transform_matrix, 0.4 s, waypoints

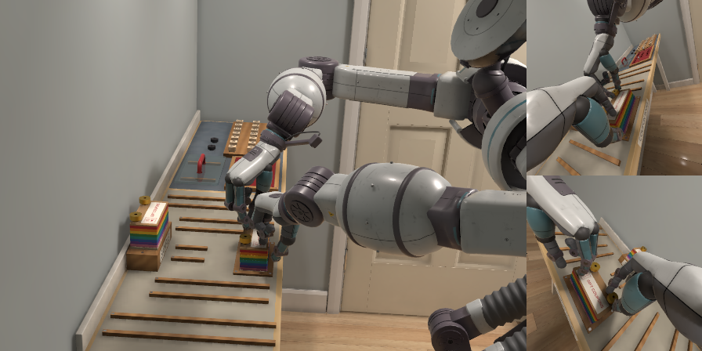R 694 139 77, -1 4 -100, 82 57 1, 0, tips 8 43 153, 36 71 155, 9 55 87. L 641 251 69, 13 -26 -96, -56 78 -29, 16, tips 22 -32 153, 23 -84 155, 9 -54 93. Base. Camera 616 1489 681, 3 -94 -35, -100 -5 4
right matrix: -0.572 0.820 -0.008 0.694 0.820 0.572 0.038 0.139 0.036 0.015 -0.999 0.077; gripper: 0.000; thumb: 0.008 0.043 0.153; index: 0.036 0.071 0.155; middle: 0.009 0.055 0.087
left matrix: -0.817 -0.561 0.133 0.641 -0.575 0.777 -0.257 0.251 0.041 -0.286 -0.957 0.069; gripper: 0.016; thumb: 0.022 -0.032 0.153; index: 0.023 -0.084 0.155; middle: 0.009 -0.054 0.093
base: 0.000 0.000 0.000

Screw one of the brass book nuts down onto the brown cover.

right matrix: -0.570 0.822 -0.009 0.695 0.821 0.570 0.037 0.139 0.035 0.014 -0.999 0.076; thumb: 0.019 0.049 0.152; index: 0.032 0.065 0.153
left matrix: -0.817 -0.562 0.127 0.641 -0.575 0.779 -0.249 0.251 0.041 -0.277 -0.960 0.065; gripper: 0.017; index: 0.023 -0.084 0.154; middle: 0.008 -0.054 0.093
